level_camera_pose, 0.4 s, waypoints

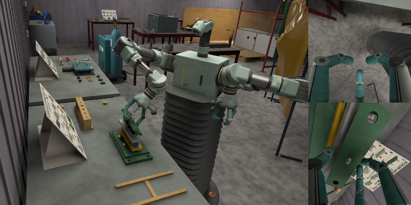R -96 582 1087, -63 73 -24, -67 -68 -30, 49, tips 0 -75 147, 10 6 147, -10 6 147. L 360 528 995, 1 100 0, -88 1 47, 34, tips 0 25 133, 21 -12 132, -22 -12 133. Base. Camera 753, 3 41 91, 100 -7 0
R476646522437573476433432470049t500500500i500500500m500500500 L590632499501600500412501547034t500500500i500500500m500500500 B500500500

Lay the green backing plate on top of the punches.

R477645521437573476433432470049 Li501500500m501500500
